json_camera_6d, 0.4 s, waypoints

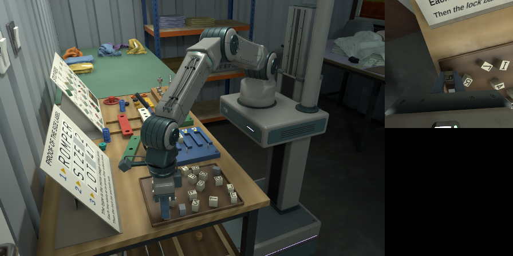R -71 211 768, 1 89 45, -16 -45 88, 21. Base. Camera 569, -1 -89 -46
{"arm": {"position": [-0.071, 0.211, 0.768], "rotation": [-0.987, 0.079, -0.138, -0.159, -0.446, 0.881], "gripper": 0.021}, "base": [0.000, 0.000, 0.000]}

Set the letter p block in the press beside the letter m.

{"arm": {"position": [-0.066, 0.164, 0.763], "rotation": [-0.967, 0.122, -0.224, -0.255, -0.436, 0.863], "gripper": 0.000}, "base": [0.000, 0.000, 0.000]}
